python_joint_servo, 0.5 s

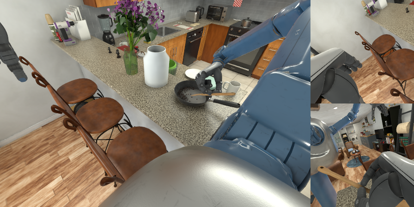R joints 4 116 -54 92 -4 98 95, 274 -622 138, -60 56 -57, 57 80 18, 0, tips 25 55 154, 26 80 156, 9 64 89, -14 61 79, -31 59 72. L joints 109 23 -79 103 75 -97 77, 695 -35 366, 0 0 -100, -100 0 0, 136, tips 21 15 175, 30 -149 177, 6 -149 178, -18 -150 173, -40 -147 146. Torso joints 554. Camera 115 -65 572, 51 -52 -69, -71 -70 0
right.servo_j([0.069, 2.019, -0.939, 1.603, -0.069, 1.709, 1.655])
right.gripper.move(0.000)
right.move_thumb(0.025, 0.055, 0.154)
right.move_index(0.026, 0.080, 0.156)
right.move_middle(0.009, 0.064, 0.089)
right.move_ring(-0.014, 0.061, 0.079)
right.move_little(-0.031, 0.059, 0.072)
left.servo_j([1.905, 0.400, -1.385, 1.795, 1.301, -1.689, 1.352])
left.gripper.move(0.136)
left.move_thumb(0.021, 0.015, 0.175)
left.move_index(0.030, -0.149, 0.177)
left.move_middle(0.006, -0.149, 0.178)
left.move_ring(-0.018, -0.150, 0.173)
left.move_little(-0.040, -0.147, 0.146)
torso.move(0.554)

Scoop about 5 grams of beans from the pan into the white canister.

right.servo_j([0.063, 2.008, -0.936, 1.596, -0.081, 1.715, 1.649])
right.move_thumb(0.025, 0.067, 0.147)
right.move_index(0.028, 0.069, 0.150)
right.move_ring(-0.015, 0.062, 0.079)
right.move_little(-0.030, 0.059, 0.073)
left.servo_j([1.904, 0.399, -1.385, 1.794, 1.301, -1.689, 1.351])
